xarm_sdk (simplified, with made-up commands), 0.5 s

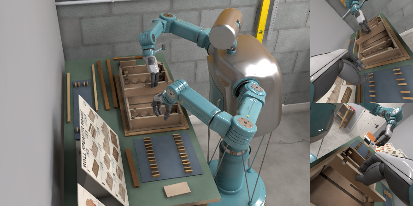R 441 -107 135, 1 6 -100, 2 100 6, 3, tips 15 37 124, 21 54 125, 3 55 126. L 459 185 175, 0 1 -100, -45 89 1, 25, tips 15 -26 125, 21 -66 126, 4 -66 126. Base. Camera 732 1405 1197, -15 -78 -61, -98 19 1
right.set_servo_cartesian([440.9, -106.9, 134.7, 176.3, 0.5, 179.1])
right.set_gripper_position(24)
right.move_thumb(15.3, 36.8, 124.1)
right.move_index(21.0, 54.2, 124.7)
right.move_middle(3.2, 55.0, 125.8)
left.set_servo_cartesian([459.1, 184.9, 175.1, 179.7, 0.1, -153.1])
left.set_gripper_position(223)
left.move_thumb(15.3, -25.8, 124.9)
left.move_index(20.7, -65.9, 125.6)
left.move_middle(4.2, -65.9, 125.7)
base.move(0.0, 0.0, 0.0)

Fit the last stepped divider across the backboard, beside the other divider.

right.set_servo_cartesian([440.7, -107.0, 135.1, 176.3, 0.6, 179.1])
right.set_gripper_position(0)
right.move_thumb(19.7, 71.5, 106.3)
right.move_index(19.4, 33.2, 113.7)
right.move_middle(4.4, 43.9, 120.5)
left.set_servo_cartesian([490.7, 59.6, 177.3, 180.1, 0.1, -164.7])
left.set_gripper_position(195)
left.move_thumb(15.3, -27.8, 124.9)
left.move_index(20.7, -64.9, 125.6)
left.move_middle(4.2, -64.9, 125.7)
base.move(-0.1, -0.1, 0.0)
